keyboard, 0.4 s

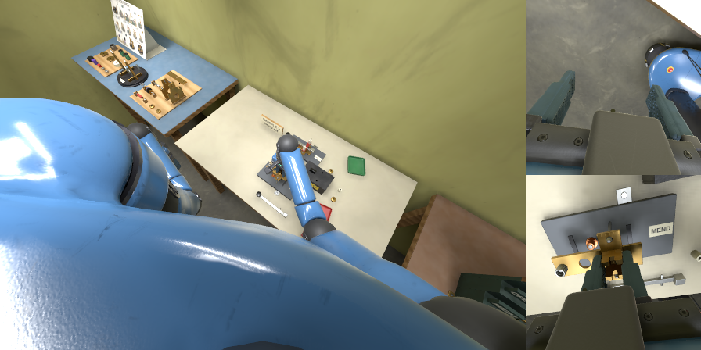R 89 748 372, 0 100 0, 77 0 -64, 24. L -451 732 412, 0 100 0, 93 0 -37, 94. Base. Camera 855, 0 90 43, 100 0 0

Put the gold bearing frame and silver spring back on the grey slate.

R> f6 x24
